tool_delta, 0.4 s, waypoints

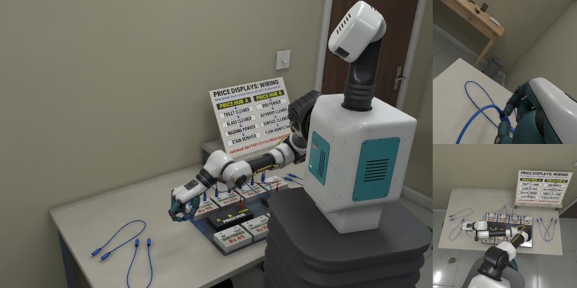R -100 769 1071, -25 96 -16, -81 -29 -50, 2, tips 17 34 106, 18 57 108, 7 45 62, -10 43 56, -22 42 51. Base. Camera 899, 1 42 91, 100 -2 0

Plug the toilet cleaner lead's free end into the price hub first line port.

R495499489497506535498t501505498i501495498m500500500r500500500l501499501 B500500500
